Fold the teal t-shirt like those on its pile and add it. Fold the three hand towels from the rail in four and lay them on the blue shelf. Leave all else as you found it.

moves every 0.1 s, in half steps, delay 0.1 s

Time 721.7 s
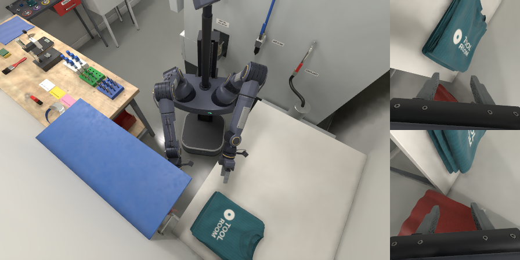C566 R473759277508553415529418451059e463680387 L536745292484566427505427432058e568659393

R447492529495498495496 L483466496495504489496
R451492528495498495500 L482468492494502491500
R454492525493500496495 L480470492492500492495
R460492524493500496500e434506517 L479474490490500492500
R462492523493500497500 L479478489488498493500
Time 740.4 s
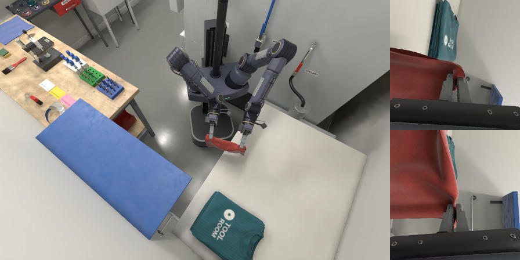C566 R522739348486533407489406468005e480662420 L563739333469534411489406468007e609664431

hold
hold
hold
hold
hold
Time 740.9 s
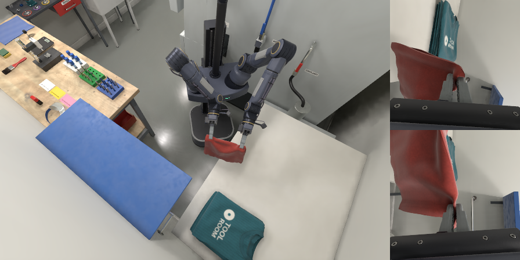C566 R521740347486534407489406468005e480661420 L562740333469534411489406468007e610664432

hold
hold
hold
hold
hold
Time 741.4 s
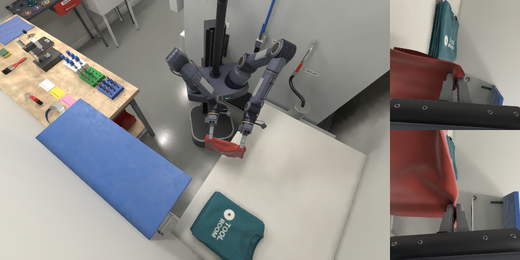C566 R521740347486534407489406468005e480661420 L562740333469534411489406468007e610664432

hold
hold
hold
hold
hold
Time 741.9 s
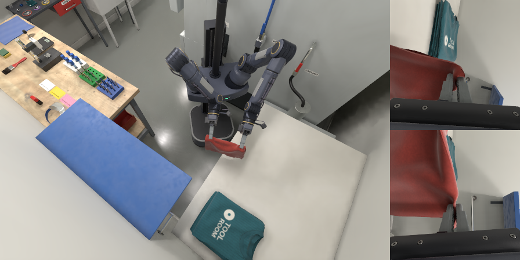C566 R521740347486534407489406468005e480661420 L562740333469534411489406468007e610664432

hold
hold
hold
hold
hold
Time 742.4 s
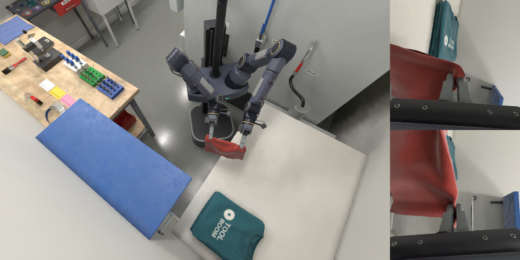C566 R521740347486534407489406468005e480661420 L562740333469534411489406468007e610664432

hold
hold
hold
hold
hold
